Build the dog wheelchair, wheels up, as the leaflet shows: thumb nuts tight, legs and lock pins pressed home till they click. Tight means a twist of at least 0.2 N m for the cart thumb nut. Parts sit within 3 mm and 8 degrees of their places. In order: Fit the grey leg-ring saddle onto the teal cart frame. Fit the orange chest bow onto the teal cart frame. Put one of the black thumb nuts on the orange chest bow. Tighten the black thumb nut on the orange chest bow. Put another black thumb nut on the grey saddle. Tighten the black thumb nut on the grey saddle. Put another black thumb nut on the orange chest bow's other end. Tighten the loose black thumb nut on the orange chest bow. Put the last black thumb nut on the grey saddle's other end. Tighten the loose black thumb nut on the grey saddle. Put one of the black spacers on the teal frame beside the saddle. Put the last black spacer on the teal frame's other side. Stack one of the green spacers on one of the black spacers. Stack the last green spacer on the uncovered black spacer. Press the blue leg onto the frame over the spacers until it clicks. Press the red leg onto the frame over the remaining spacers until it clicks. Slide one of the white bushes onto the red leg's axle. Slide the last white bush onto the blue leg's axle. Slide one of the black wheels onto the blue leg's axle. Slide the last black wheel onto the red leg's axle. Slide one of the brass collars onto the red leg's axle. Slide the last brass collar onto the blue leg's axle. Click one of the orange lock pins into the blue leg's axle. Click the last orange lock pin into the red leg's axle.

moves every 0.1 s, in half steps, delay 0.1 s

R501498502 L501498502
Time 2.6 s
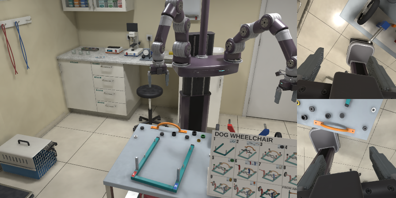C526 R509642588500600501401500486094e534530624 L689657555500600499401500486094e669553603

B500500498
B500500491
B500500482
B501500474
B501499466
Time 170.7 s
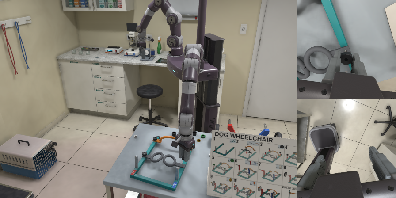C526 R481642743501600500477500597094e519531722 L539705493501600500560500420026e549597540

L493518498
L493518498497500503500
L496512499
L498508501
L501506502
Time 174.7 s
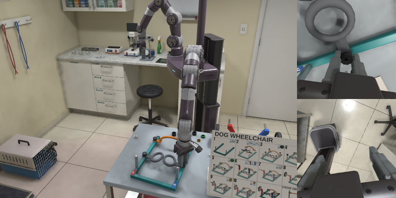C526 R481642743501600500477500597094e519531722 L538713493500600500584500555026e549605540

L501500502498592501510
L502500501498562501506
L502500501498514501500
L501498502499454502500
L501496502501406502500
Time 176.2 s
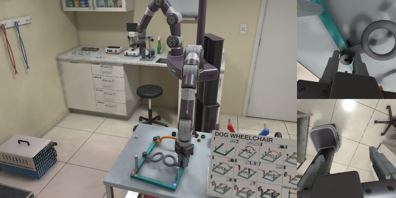C526 R481642743501600500477500597094e519531722 L538713493500600500433500574032e549606540

L501498502500384500500
L502498501500386500500
L501498502500386500500
L501496502500384500500
L501498502501384502500
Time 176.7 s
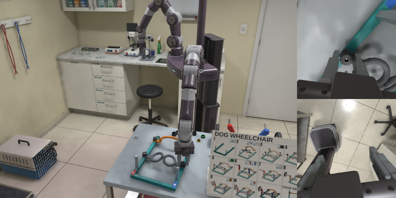C526 R481642743501600500477500597094e519531722 L538714493499600500401499483032e549606540

L501498502501384502500
L502498501502384499500
L501498502502384499500
L501498502500386500500
L501496502500386500500
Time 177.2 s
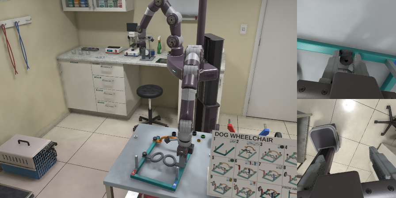C526 R481642743501600500477500597094e519531722 L538714493499600500483500401032e549606540

L501496502500384500500
L502498501500384500500
L502498501500386500500
L501498502500394500500
L501498502500434500500
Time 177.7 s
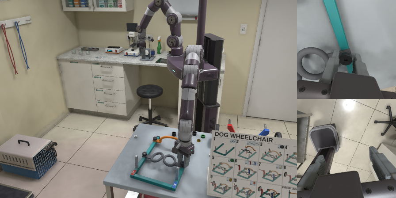C526 R481642743501600500477500597094e519531722 L538714492499600499580500440032e549605540

L501498502500478500500
hold
hold
L501496504
L501496504500500500468
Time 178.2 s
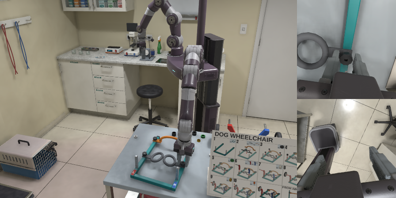C526 R481642743501600500477500597094e519531722 L538714493499600499590500457032e549605540

hold
L501498502
hold
L501498502500510500500
L501498502500550500500
L501498502498592501500
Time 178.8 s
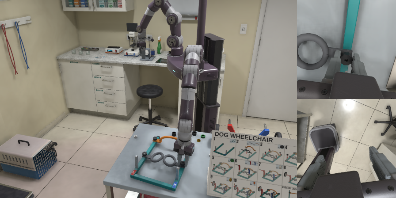C526 R481642743501600500477500597094e519531722 L538713493499600499589500454026e549605540

L501498502498612501500
L501498502498616501500
L501498502498616501500
L501498502498616501500
L501498502498616501500
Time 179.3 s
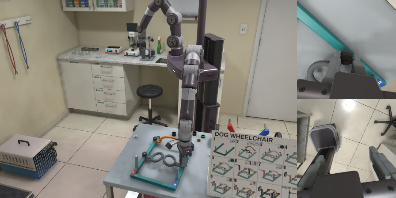C526 R481642742501600500477500597094e519531722 L538713493499600500497500400026e549605540

L501498502498616501500
L499498504498616501500
L499498504498616501500
L501498504498616501500
L501498504499616502500
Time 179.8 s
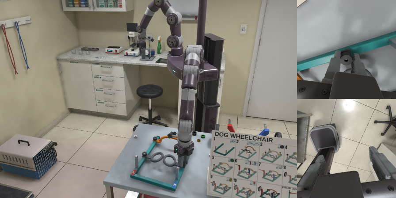C526 R481642742501600500477500597094e519531722 L538713493499600500414499449026e549606540

L501498504499616502500
L501498504498616501500
L501498504498616501500
L501498504500616500500
L501498504500616500500
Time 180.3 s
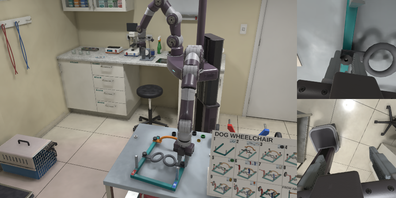C526 R481642742501600500477500597094e519531722 L538714493499600500423500564026e549606540

L501498504498616501500
L501498504498616501500
L503498503498616501500
L503498503498616501500
L503500503498616501500
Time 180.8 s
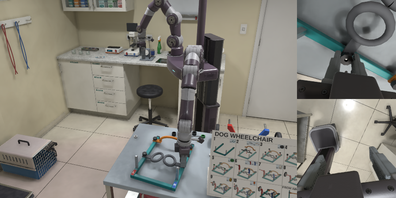C526 R481642742501600500477500597094e519531722 L538714493499600500524501597026e549606540

L502500501498616501500
L502500501498616501500
L501500502496614501500
L501500502496606501510
L501498502498568501506
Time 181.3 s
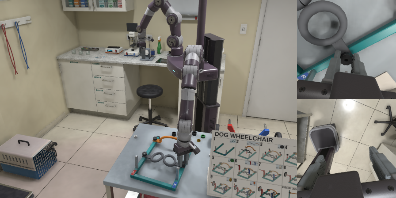C526 R481642743501600500477500597094e519531722 L538714493500600499595501532026e549606540

hold
hold
L501498502500492500500
L502498501500450500500
L502498501500406500500
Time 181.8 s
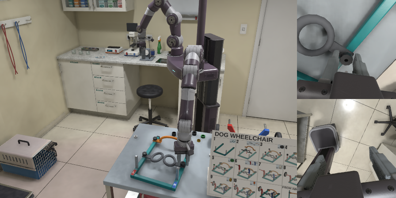C526 R481642743501600500477500597094e519531722 L538714493500600499600500505032e549606540

L501498502501388502500
L501498502501384502500
L501498502502384499500
L501498502502384499500
L501496502500384500500
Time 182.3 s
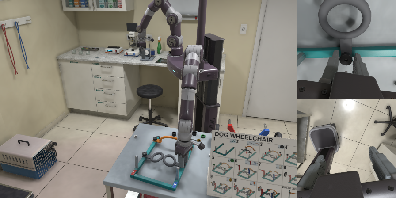C526 R481642743501600500477500597094e519531722 L538714493499600499548501587032e549606540

L501496502500386500500
L501498502502384499500
L501498502502384499500
L501496502500384500500
L501496502500384500500
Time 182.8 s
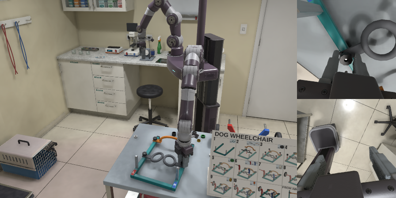C526 R481642743501600500477500597094e519531722 L538714493500600500434500575032e549606540

L501498502501386502500
L501498502501386502500
L502498501502384499500
L502498501502384499500
L501498502500384500500
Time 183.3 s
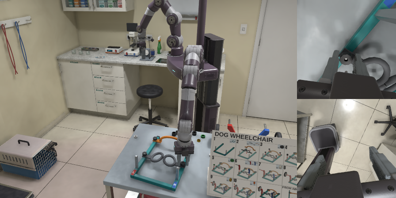C526 R481642743501600500477500597094e519531722 L538714493499600500401499485032e549606540

L501498502500384500500
L501496502501384502500
L501496502501384502500
L501498502500384500500
L501498502500386500500
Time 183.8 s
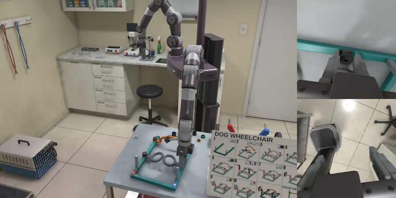C526 R481642743501600500477500597094e519531722 L538714493498600499481499402032e549606540

L501498504502386499500
L503498503502386499500
L502498501500384500500
L501498502500392500500
L501498502500434500500
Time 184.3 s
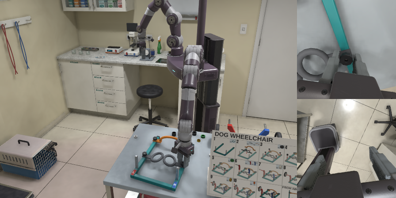C526 R481642743501600500477500597094e519531722 L538714493499600499572500431032e549605540

L501498502500476500500
hold
hold
L501496502500502500468
hold
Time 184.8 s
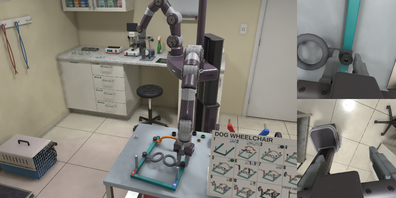C526 R481642743501600500477500597094e519531722 L538714493499600499590501456032e549606540

L501498502
hold
L501498502500508500500
L501498502498550501500
L501498502498594501500
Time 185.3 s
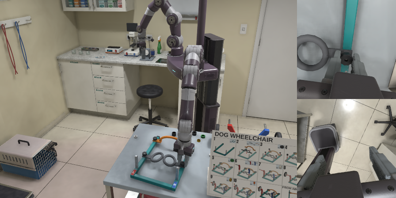C526 R481642743501600500477500597094e519531722 L538714493499600499586500448026e549606540

L501498502498612501500
L501498502498614501500
L501498502498614501500
L501498502498616501500
L501498502498616501500
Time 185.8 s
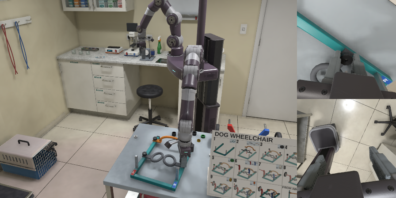C526 R481642742501600500477500597094e519531722 L538714493499600500496500400026e549606540

L501498502496616501500
L501498504496616501500
L501498504498616501500
L501498504498616501500
L501498504498610501500
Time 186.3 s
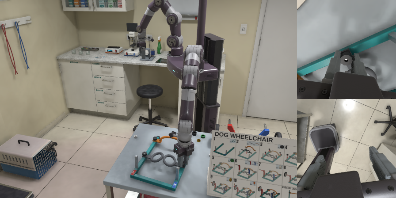C526 R481642742501600500477500597094e519531722 L538714493499600500405499470026e549606540

L501498504498584501500
L501498504500554500500
L501498504500540500500
L501498504500538500500
L501498504500538500500
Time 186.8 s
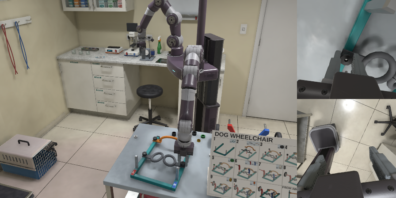C526 R481642742501600500477500597094e519531722 L538714493499600500404499527026e549606540

L501498504500544500500
L501498504500570500500
L501498504498600501500
L501498504498612501500
L501498504498616501500
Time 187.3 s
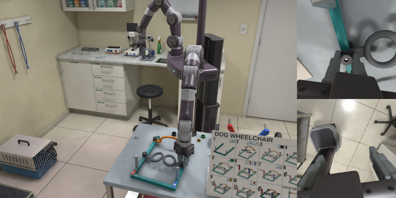C526 R481642742501600500477500597094e519531722 L538714493499600500449500586026e549606540

L503498503498616499500
L503498503498616499500
L503498503498616501500
L501498502498614501500
L501498502498616501500
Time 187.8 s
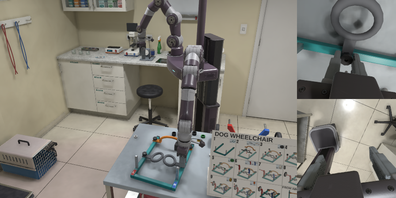C526 R481642742501600500477500597094e519531722 L538714493500600500545500589026e549606540

L501498502498612501500
L501498502498584501500
L501498502498552501500
L501498502498540501500
L501498502499538502500
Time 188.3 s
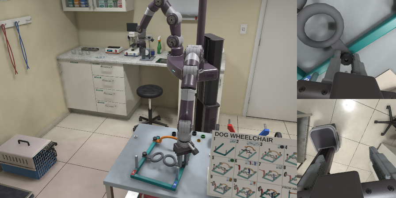C526 R481642743501600500477500597094e519531722 L538714493500600500596500527026e549606540

L501498502499538502500
L501498502498536501510
L501498502498522501506
L501498502499498502500
L502498501501450502500
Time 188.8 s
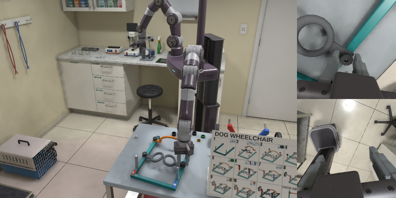C526 R481642743501600500477500597094e519531722 L538714493500600499600500503032e549606540

L502498501500406500500
L501498502500388500500
L501496502500386500500
L501496504502384499500
L501498504502386501500
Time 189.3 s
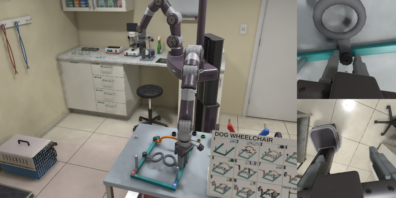C526 R481642743501600500477500597094e519531722 L538714493500600499548501588032e549606540

L501498502500384500500
L501498502500384500500
L501498502500384500500
L501498502502386499500
L501496502502386501500
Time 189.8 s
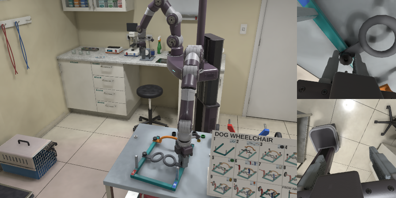C526 R481642743501600500477500597094e519531722 L538714493500600500443500582032e549606540

L501496502501384502500
L501498502500384500500
L501498502502384499500
L501498502502384499500
L500496500500384500500
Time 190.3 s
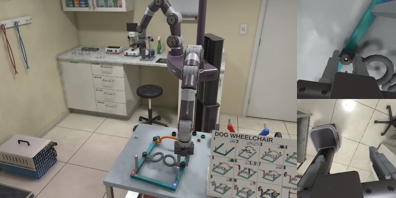C526 R481642743501600500477500597094e519531722 L538714493499600500400499496032e549606540

L500496500500384500500
L501498502500386500500
L501498502500386500500
L501498502500384500500
L502498501500384500500
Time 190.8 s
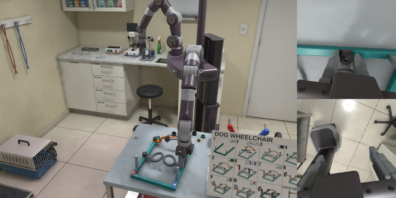C526 R481642743501600500477500597094e519531722 L538714493499600500459499409032e549606540

L502498501501384502500
L501496502501386502500
L501496502500384500500
L501498502500384500500
L501498502502394499500
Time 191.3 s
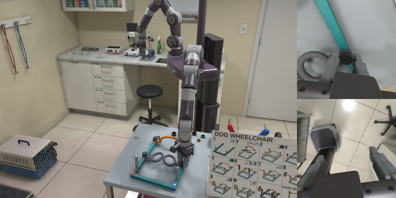C526 R481642743501600500477500597094e519531722 L538714493498600499572500431032e549606540

L502498501502434499500
L502498501500476500500
hold
hold
L499496504
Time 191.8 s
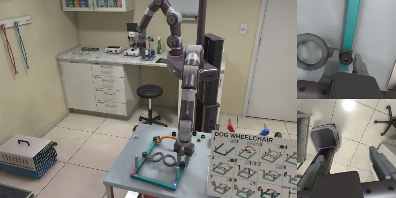C526 R481642743501600500477500597094e519531722 L538714493499600499590501456032e549606540

L499496504500502500468
hold
hold
hold
L501498504500508500500
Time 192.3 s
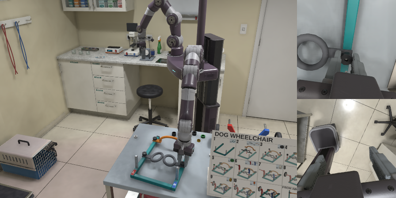C526 R481642743501600500477500597094e519531722 L538714493499600499589501455025e549606540

L501498504500548500500
L501498504498594501500
L501498504498614501500
L501498504498616501500
L501498504498614501500
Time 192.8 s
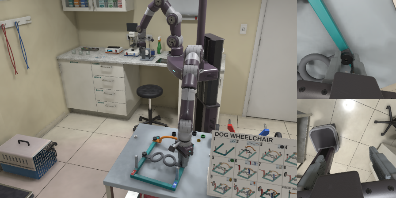C526 R481642742501600500477500597094e519531722 L538714493498600499528500404024e549606540

L501498504498616499500
L501498504498616499500
L501498504500616500500
L501498504500614500500
L501498502498616501500
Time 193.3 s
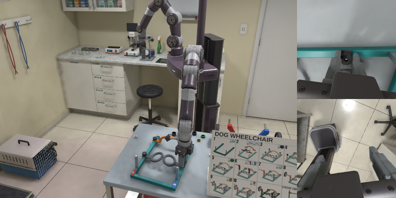C526 R481642742501600500477500597094e519531722 L538714493499600500435499424024e549606540

L501498502498616501500
L501498502498616501500
L501498502498616501500
L501498502498614501500
L501498502498614501500
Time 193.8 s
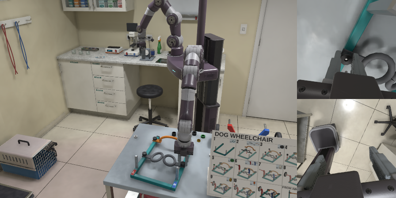C526 R481642742501600500477500597094e519531722 L538714493499600500407499536024e549606540

L501498502498616501500
L501498502498616501500
L501500502498614501500
L501500502498614501500
L501500502498610501500
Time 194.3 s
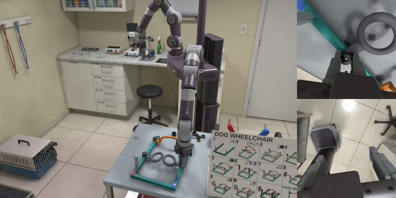C526 R481642743501600500477500597094e519531722 L538714493500600500491500600024e549607540

L501500502498584501500
L501500502498554501500
L501498502498542501500
L501498502498538501500
L501500502498538501500
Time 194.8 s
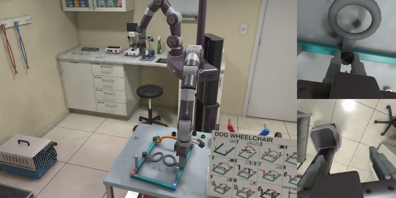C526 R481642742501600500477500597094e519531722 L538714493500600500547500588024e549606540

L501500502498544501500
L501500502498570501500
L501500502499598502500
L501500502499612502500
L501500502499608502510
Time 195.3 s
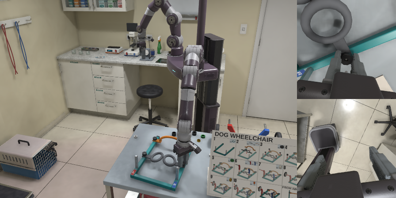C526 R481642743501600500477500597094e519531722 L538714493500600500591500542024e549606540

L501500502499566502507
L501500502499522502500
hold
L501496502498492501500
L501496502500454500500
